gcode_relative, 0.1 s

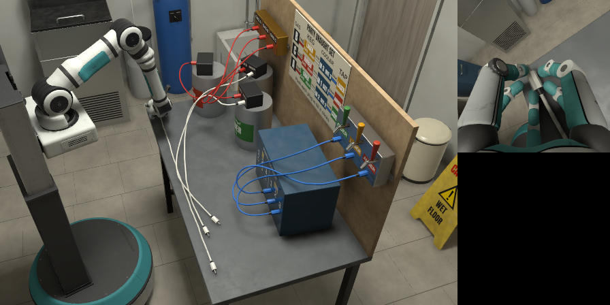R 557 245 38, 20 77 -61, -15 -59 -80, 33, tips 0 -25 146, 23 -7 146, 15 20 146, -14 20 146, -23 -8 146. Base. Camera -143 -1522 1452, 39 62 -68, 85 -53 0

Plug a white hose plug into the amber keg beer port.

G91 G1 X0.0 Y0.0 Z0.0 A0.0 B0.0 C0.0 S20.5
M100 (thumb) 0.0 7.5 -2.2
M100 (index) -11.5 3.1 -4.9
M100 (middle) -7.9 -10.1 -4.8
M100 (ring) 7.0 -10.2 -4.8
M100 (little) 12.2 4.0 -4.3
